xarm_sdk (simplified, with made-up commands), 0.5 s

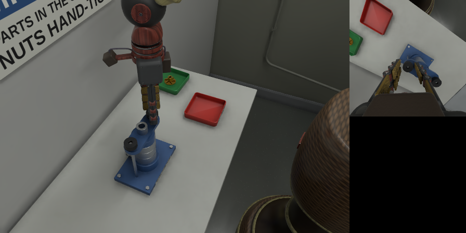R 553 326 171, 0 0 -100, -69 72 0, 43. Camera 229 692 670, 39 -56 -73, -82 -57 0
arm.set_servo_cartesian([553.4, 326.1, 171.2, 180.0, 0.2, -136.3])
arm.set_gripper_position(276)

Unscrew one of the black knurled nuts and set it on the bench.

arm.set_servo_cartesian([553.4, 326.6, 171.4, 180.0, 0.3, -136.3])
arm.set_gripper_position(141)
